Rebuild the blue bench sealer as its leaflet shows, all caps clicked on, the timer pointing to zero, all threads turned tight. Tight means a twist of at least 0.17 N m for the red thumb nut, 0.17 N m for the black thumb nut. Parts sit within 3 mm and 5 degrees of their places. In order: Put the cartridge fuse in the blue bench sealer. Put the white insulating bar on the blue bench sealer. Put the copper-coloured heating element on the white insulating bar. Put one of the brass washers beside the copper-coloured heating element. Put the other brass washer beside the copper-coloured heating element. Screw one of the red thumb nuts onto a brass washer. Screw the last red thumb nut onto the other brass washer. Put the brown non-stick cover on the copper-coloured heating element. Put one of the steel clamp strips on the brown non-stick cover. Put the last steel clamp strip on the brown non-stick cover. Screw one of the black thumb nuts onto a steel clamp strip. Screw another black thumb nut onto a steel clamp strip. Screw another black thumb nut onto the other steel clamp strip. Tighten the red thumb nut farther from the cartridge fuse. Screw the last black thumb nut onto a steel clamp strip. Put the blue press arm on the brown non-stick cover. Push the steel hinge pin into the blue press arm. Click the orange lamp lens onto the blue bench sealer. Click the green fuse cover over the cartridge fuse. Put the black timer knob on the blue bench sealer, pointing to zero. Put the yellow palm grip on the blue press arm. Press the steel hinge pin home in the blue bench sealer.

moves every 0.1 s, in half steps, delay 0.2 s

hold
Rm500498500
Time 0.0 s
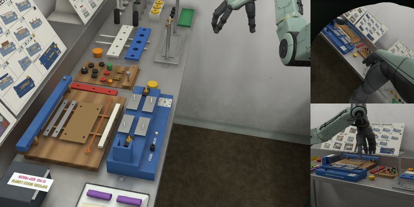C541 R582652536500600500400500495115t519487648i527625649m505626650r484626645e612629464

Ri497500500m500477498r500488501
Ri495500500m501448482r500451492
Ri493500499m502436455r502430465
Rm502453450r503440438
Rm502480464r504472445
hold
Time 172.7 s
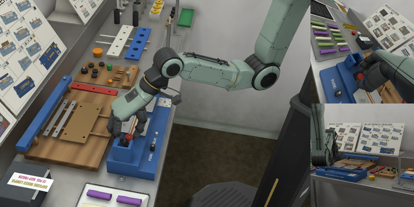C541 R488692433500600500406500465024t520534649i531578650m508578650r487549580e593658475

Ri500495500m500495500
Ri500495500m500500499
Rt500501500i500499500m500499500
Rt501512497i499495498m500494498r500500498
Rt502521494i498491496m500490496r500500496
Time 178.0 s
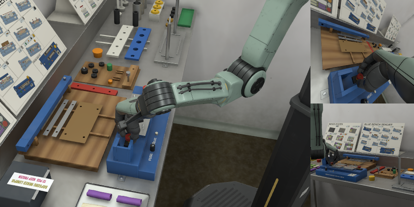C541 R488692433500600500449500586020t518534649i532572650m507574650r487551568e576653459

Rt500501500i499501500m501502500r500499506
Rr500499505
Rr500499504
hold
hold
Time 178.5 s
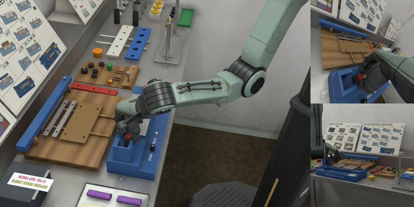C541 R488692433500600500448500586033t519530649i531582650m508582650r487549577e576653459

Rt500499500i500501500m500501500
hold
R500492500
R500478500
R500472500500494500500
R500476500500482500500
R500482502500472500500
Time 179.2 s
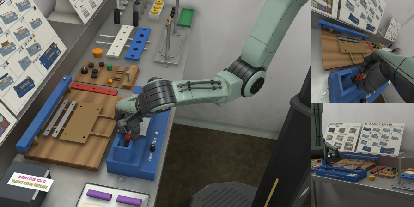C541 R488690433500600500448500586034t519529649i530583650m508583650r487549579e575652458

R502484502500468500500
R502488500500474500500
hold
hold
hold
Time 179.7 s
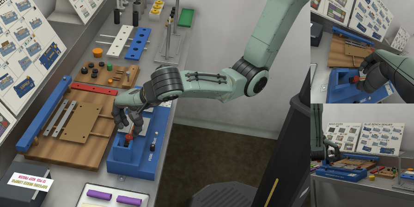C541 R488685433500600500432500573034t519529649i530583650m508583650r487549579e579654462

R500500500
R498500502500498500500t500498500i500502500m500502500
R485502510500494500500t500495500i500505500m500506500
R468504520500488500500t500492500i500509500m500509500
R449508530500480500500t500490500i500510500m500510500
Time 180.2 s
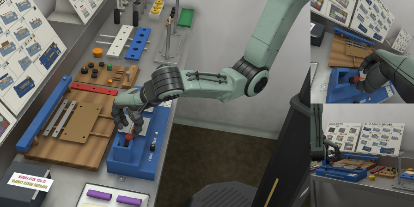C541 R488685433500600500429500571035t519529649i530583650m508583650r487549579e579654462

R436512540500474502500t500489500i500511500m500511500
R427516545500470502500t500491500
R423518547498468502500
R421520549498466502500
R419518550500466504500
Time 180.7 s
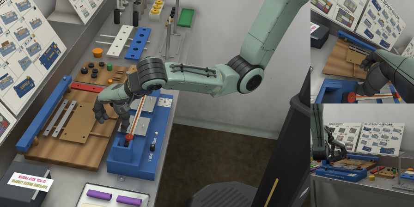C541 R473687442500600500416500555063t519515649i530597650m508598650r487549579e575654465

R423516547500470504500
R432514542500472504500
R445508532500478504500
R461504525500484502500
R480502514
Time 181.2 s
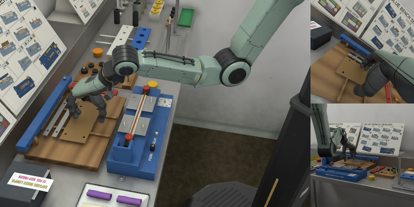C541 R453692455500600500404500527067t519513649i530598650m508599650r487549579e565651470

R494500505500498502500
hold
hold
hold
hold
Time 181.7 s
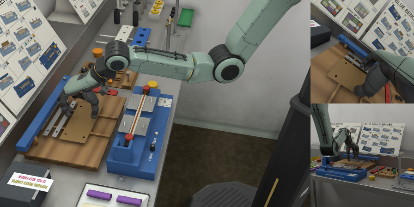C541 R447693458499600501402499520067t519513649i530598650m508599650r487549579e562649472

R500508498
R500516496
R500518498
R500516500
R500516500
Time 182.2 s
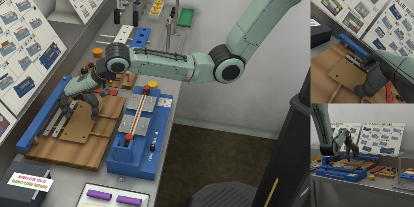C541 R447694458499600501402499520067t519513649i530598650m508599650r487549579e562649472

R500514500
hold
R502504502
hold
Rt501500500
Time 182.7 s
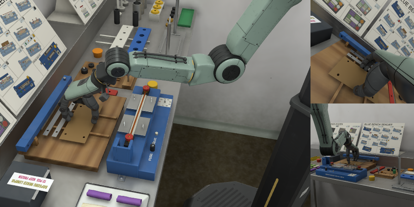C541 R447698458499600501402499520066t519513649i530598650m508599649r487549579e562650472

Rt500503500i500498500m500499501
Rt500506500i500495500m500496500
R502502500
Rt501500500i500495500m500495500
Rt500499500i501500500m500495500
Ri500501500m500496500
Rm500495500
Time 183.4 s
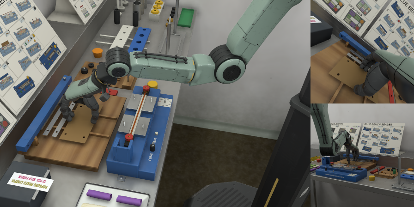C541 R447698458498600501402498520060t519516649i531595650m509595649r487549579e563650472

Rm500496500
Rm500496500
Rm500496500
Rm500496500
Rm500496500
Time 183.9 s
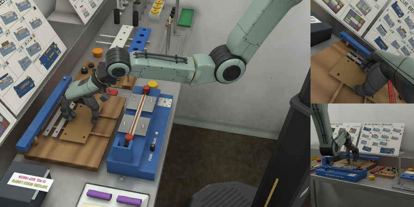C541 R447698458498600501402498520058t519515649i531595650m509588649r487549579e563650472

Rm500496500
Rm500496500
Rm500496500
Rm500496500
Rm500496500
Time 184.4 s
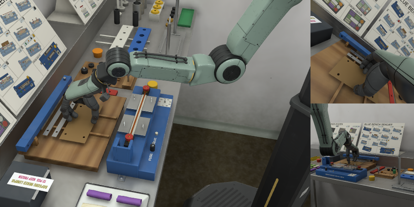C541 R447698458498600501402498520054t519515649i531595650m508582649r487549579e563650472

Rm500496500
Rm500496501
Rm500496501
Rm500496500
Rm500495500
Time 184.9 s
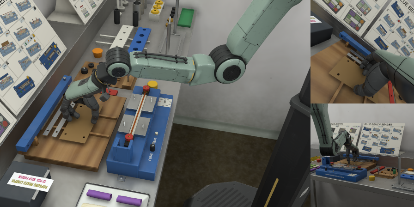C541 R447698458498600500402498520051t519515649i531595650m508576649r487549579e563650472

Rm500495500
hold
Rm500496500
Rm500496500
Rm500496500
